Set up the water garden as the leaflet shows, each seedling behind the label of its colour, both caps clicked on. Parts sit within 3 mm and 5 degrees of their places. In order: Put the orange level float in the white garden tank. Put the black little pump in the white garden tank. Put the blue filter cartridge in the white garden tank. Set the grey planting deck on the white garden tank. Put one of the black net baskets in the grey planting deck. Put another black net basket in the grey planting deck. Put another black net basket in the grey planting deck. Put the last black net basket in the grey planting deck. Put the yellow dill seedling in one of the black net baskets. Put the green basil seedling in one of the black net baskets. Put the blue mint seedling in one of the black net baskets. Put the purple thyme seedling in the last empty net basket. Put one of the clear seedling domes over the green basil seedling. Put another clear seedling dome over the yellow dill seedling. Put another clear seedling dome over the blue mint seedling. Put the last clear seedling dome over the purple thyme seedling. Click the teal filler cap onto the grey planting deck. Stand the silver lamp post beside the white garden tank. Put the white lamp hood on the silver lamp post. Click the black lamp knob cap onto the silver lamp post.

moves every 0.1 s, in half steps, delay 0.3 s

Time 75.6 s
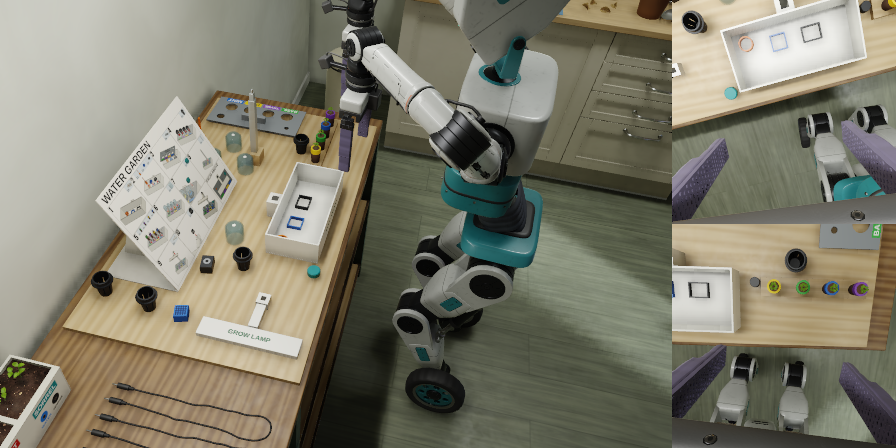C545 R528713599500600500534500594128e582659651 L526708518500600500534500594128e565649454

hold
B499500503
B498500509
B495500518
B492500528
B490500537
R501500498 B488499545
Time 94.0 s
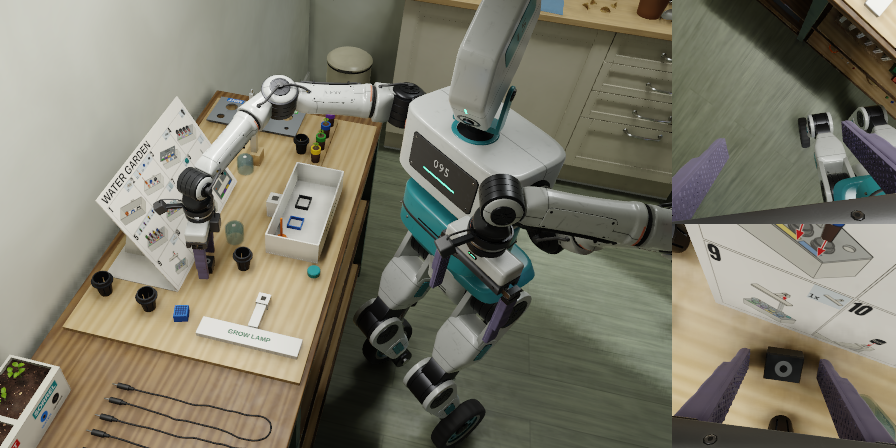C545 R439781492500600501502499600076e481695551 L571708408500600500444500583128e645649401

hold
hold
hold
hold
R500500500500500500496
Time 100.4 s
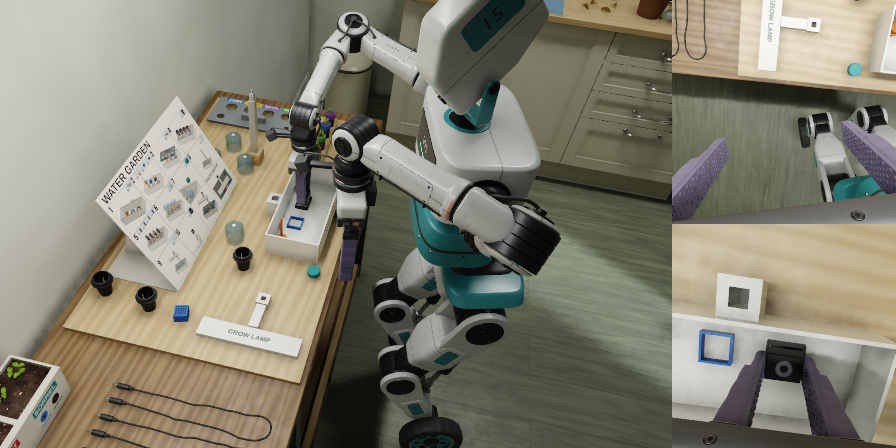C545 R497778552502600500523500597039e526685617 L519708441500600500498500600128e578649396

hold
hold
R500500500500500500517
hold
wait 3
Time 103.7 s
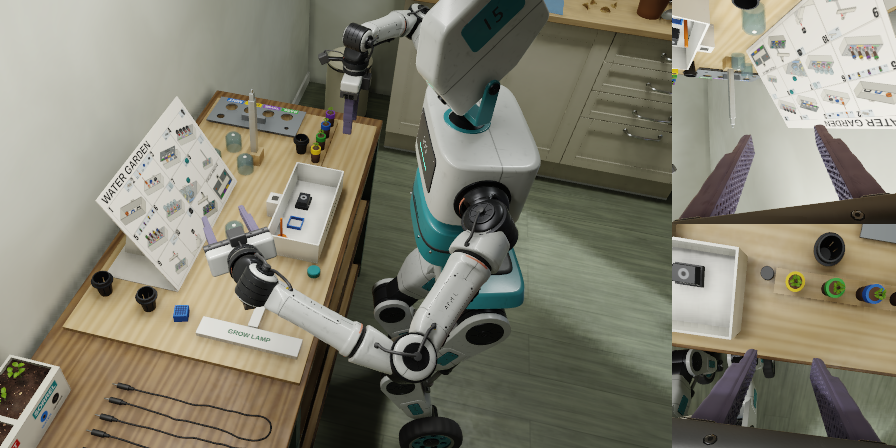C545 R528743592500600500523500597060e574691649 L454723476466531589409514460068e548724392

L459578413437448458500
L457554387438440469500
L450560408449432476500
L444584450462426480500
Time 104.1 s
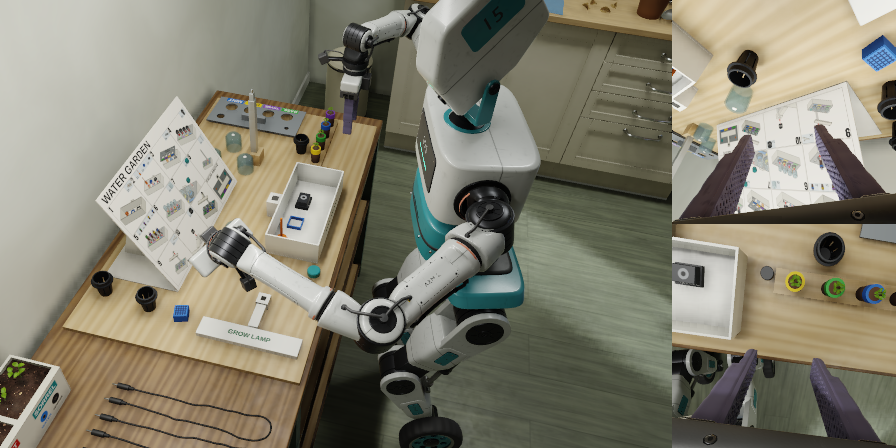C545 R528743592500600500523500597060e574691649 L446748472471576557436529429068e534713402

L444592477474430484500
L452582486481440486500
L473552492488462490500
hold
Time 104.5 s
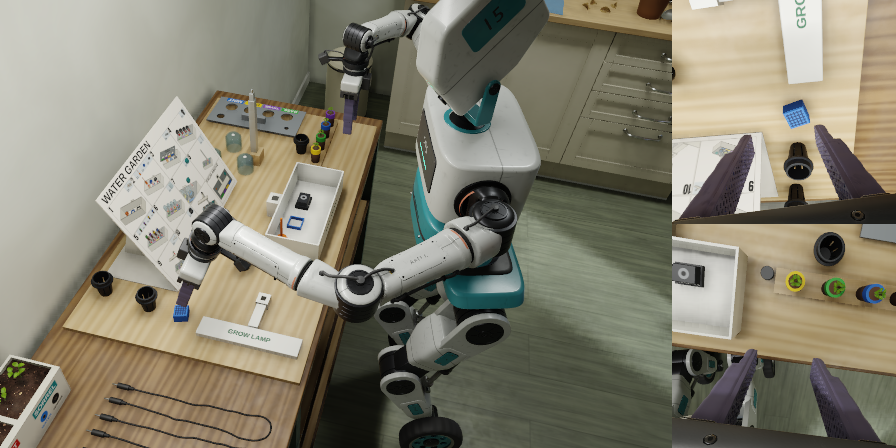C545 R528743592500600500523500597060e574691649 L434764455470595511484507401068e524706413

L500504500
hold
L499502502500500500500
hold
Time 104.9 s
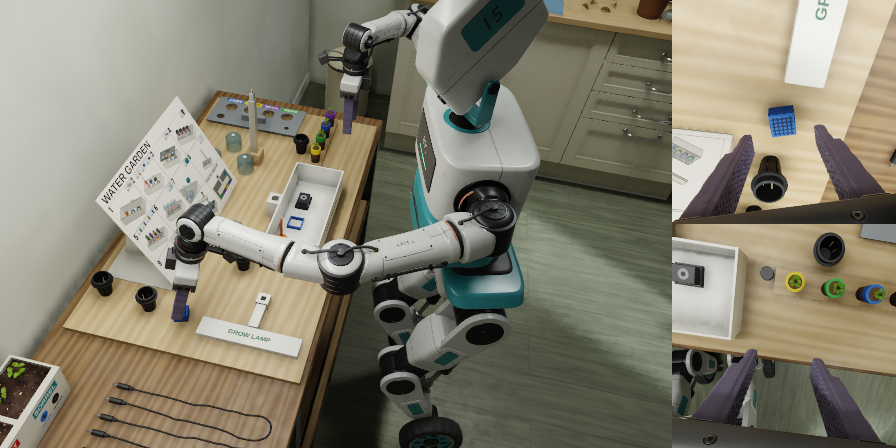C545 R528743592500600500523500597060e574691649 L429772454474597498507500400068e517707429

L501508502
L503524503500502500500
L502536501500504500500
L500536500
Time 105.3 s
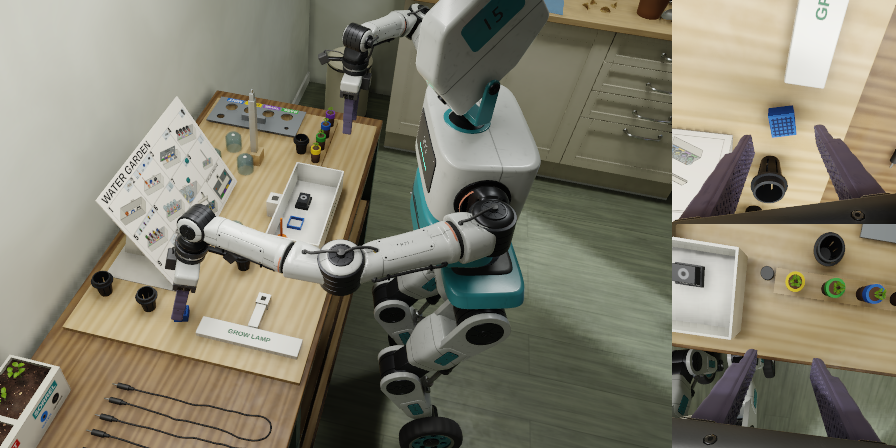C545 R528743592500600500523500597060e574691649 L429773454474597498508500400068e517707429

L502528501
hold
hold
L500500500
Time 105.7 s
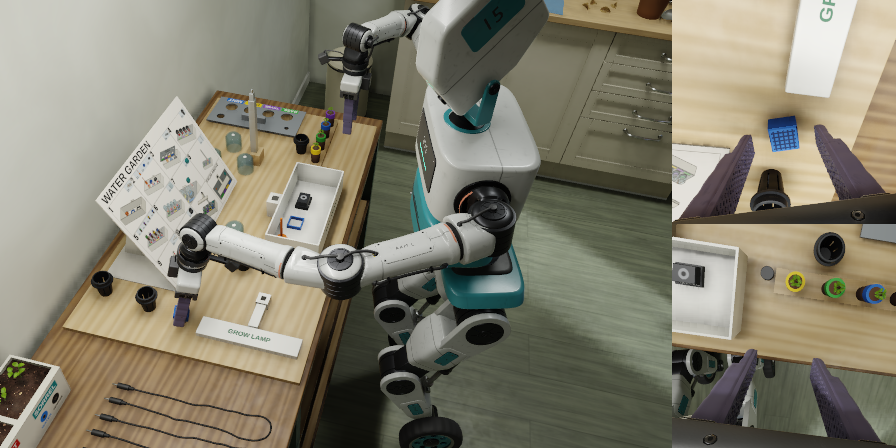C545 R528743592500600500523500597060e574691649 L429780454474597498506500400068e517710429

L499500502500500500460
L499500502500500500460
L500500500500500500460
hold
L500500500500500500475
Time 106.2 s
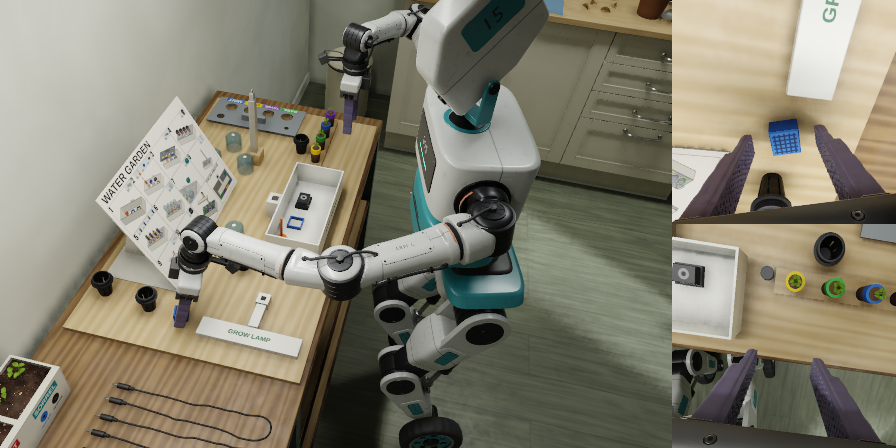C545 R528743592500600500523500597060e574691649 L429780454474597498506500400068e517711429

hold
hold
L500500500500500500494
hold
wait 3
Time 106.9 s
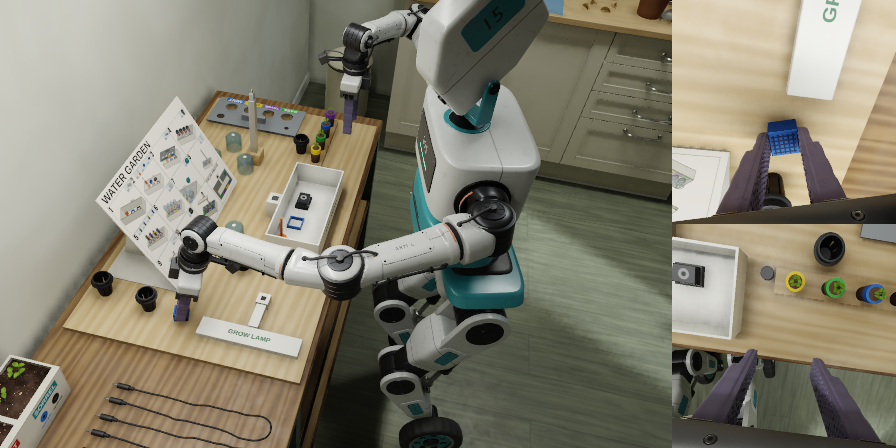C545 R528743592500600500523500597060e574691649 L429780454474597498506500400031e517711430

L519480520500502500500
L537460544500506500500
L552450564500508500500
L562452577502508499500
L569452583501508498500
L569452583501508498500
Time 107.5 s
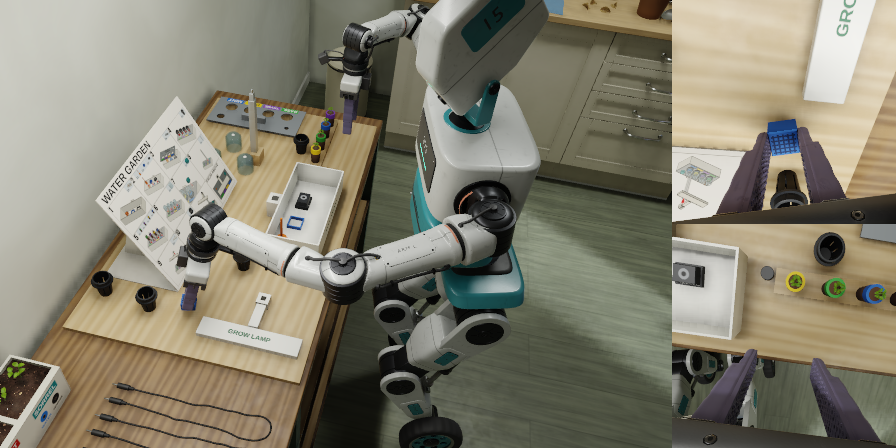C545 R528743592500600500523500597060e574691649 L435775461473596499503500400031e518709426

L568454585501510498500
L570458588501510498500
L570458588501510498500
L572462588501510498500
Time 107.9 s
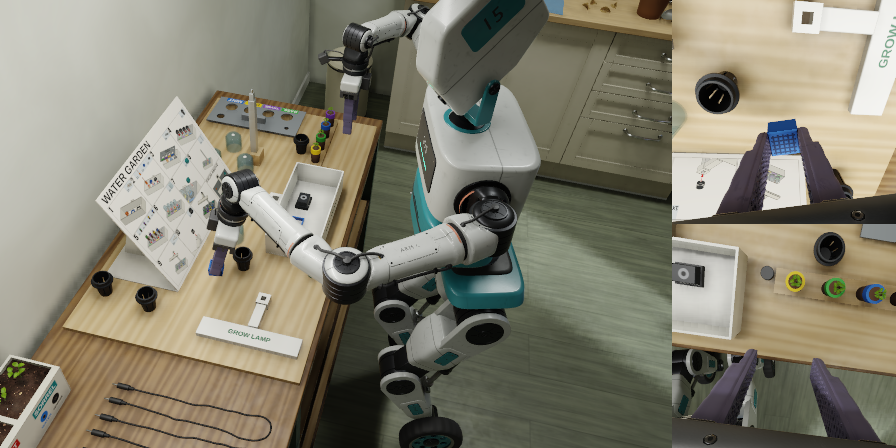C545 R528743592500600500523500597060e574691649 L450764479473596501497500400031e519705423

L570464586501508498500
L570466586501508498500
L572474588500510500500
L573488591500510500500
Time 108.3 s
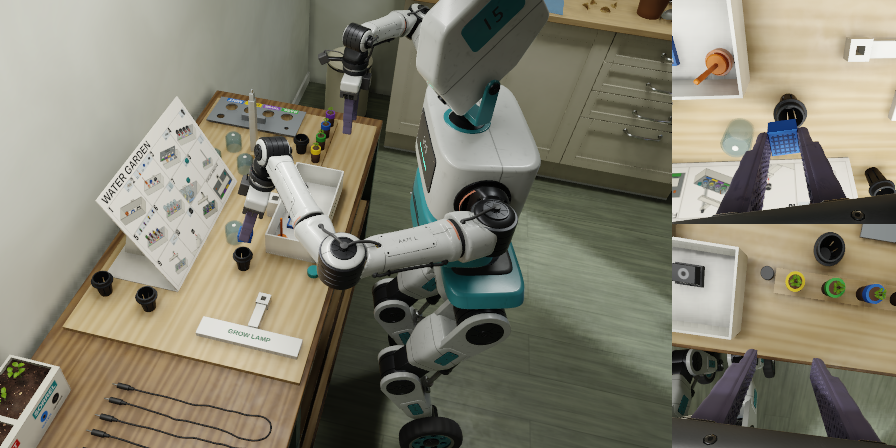C545 R528743592500600500523500597060e574691649 L465755498474596503489500401031e517702429

L572516588501510498500
L565538582501510498500
L555542569502508501500
L543534553502506501500
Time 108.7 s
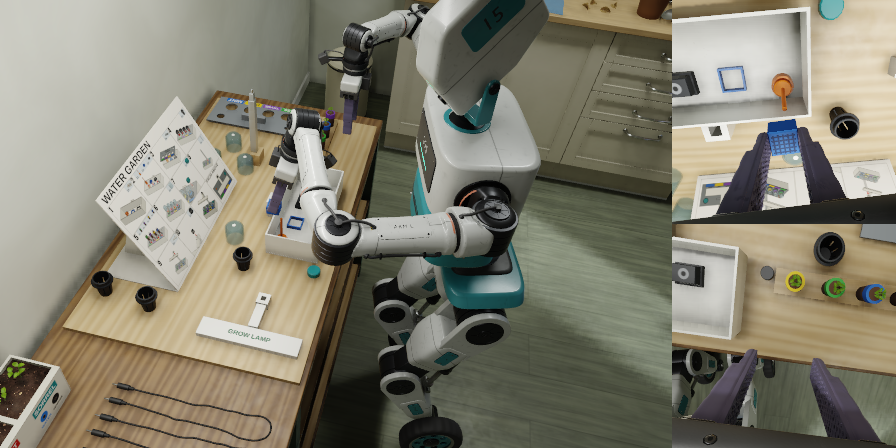C545 R528743592500600500523500597060e574691649 L482751518474596505482500402031e514698440

L523520528
L508506509
L500500500
hold
